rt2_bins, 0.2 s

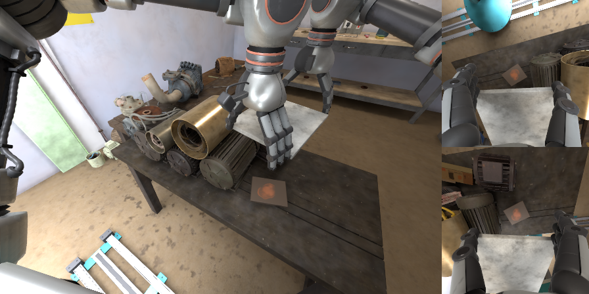R 651 -114 360, 0 -1 -100, -37 -93 1, 126, tips 0 -76 145, 23 74 147, 0 74 147, -23 74 146. L 430 14 360, -1 0 -100, 62 78 -1, 126, tips 0 75 145, 23 -74 147, 0 -74 147, -23 -74 146. Base. Camera 132 17 594, 73 16 -66, 22 -98 0

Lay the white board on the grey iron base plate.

0 128 128 128 128 128 128 0 128 127 128 128 128 128 128 128 128 128 128 128 128 128 128 128 128 128 0 128 128 128 128 128 128 128 128 128 128 128 128 120 108 129
